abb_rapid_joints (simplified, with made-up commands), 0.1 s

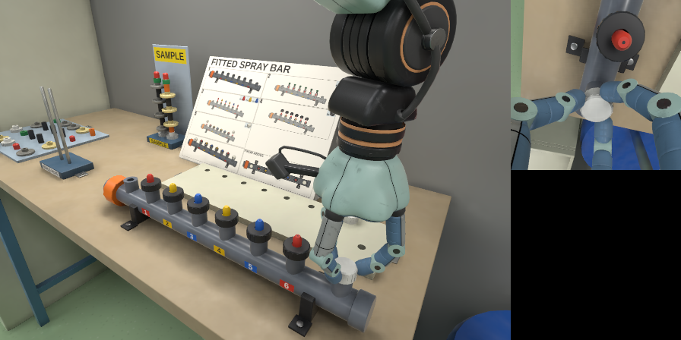R joints 27 27 107 5 40 -16, 412 -213 92, -1 1 -100, 97 -25 -1, 23, tips 0 -19 146, 20 1 145, -12 16 145. Torso joints 287. Base. Camera 118 -289 353, 73 52 -43, 58 -81 1
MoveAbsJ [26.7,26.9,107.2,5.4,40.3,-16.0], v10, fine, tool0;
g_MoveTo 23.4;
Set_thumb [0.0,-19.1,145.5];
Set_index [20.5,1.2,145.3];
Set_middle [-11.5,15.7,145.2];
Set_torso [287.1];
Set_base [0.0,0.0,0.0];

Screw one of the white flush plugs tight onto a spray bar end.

MoveAbsJ [26.7,26.8,107.1,5.6,40.4,-15.4], v20, fine, tool0;
g_MoveTo 24.4;
Set_thumb [0.0,-21.2,145.6];
Set_index [22.1,2.7,145.3];
Set_middle [-13.6,16.8,145.2];
